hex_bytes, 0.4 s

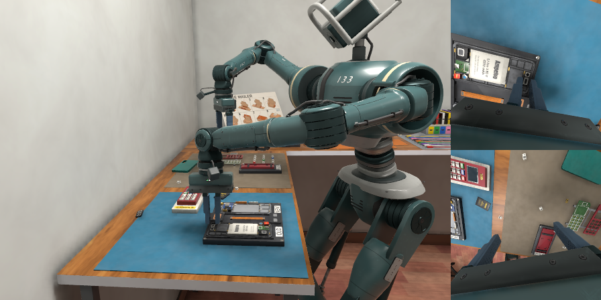R -12 231 1284, -1 100 -1, -31 0 95, 110. L -47 386 835, 0 99 -15, -99 1 10, 15. Base. Camera 429, -1 23 97, 100 4 0

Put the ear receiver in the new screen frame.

8008008008008008000007F080185E800800800DDD800800800
